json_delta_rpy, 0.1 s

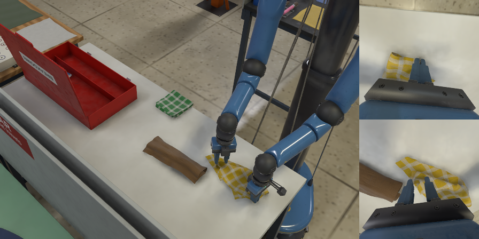R 492 -83 51, 0 0 -100, -74 68 0, 30. L 525 118 14, 0 0 -100, 100 -10 0, 2. Base. Camera 1347 427 1305, -52 -46 -72, -68 73 3

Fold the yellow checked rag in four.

{"right": {"position": {"x": 0.0, "y": -0.3, "z": -4.7}}, "left": {"grip": 0.00}}
